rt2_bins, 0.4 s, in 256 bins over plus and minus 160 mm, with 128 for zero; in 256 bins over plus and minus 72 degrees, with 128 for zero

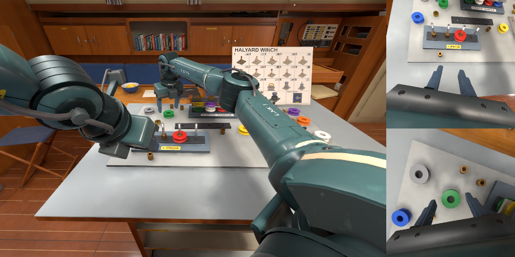R 668 -390 53, 25 -4 -97, -14 -99 0, 70. L 384 -155 137, 35 -47 -81, -81 -59 0, 38. Base. Head -40 33. Camera 97 -57 369, 64 -54 -55, -64 -77 0

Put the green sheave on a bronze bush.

0 128 129 123 128 128 128 94 128 128 128 128 128 128 168 128 128 128 128 128
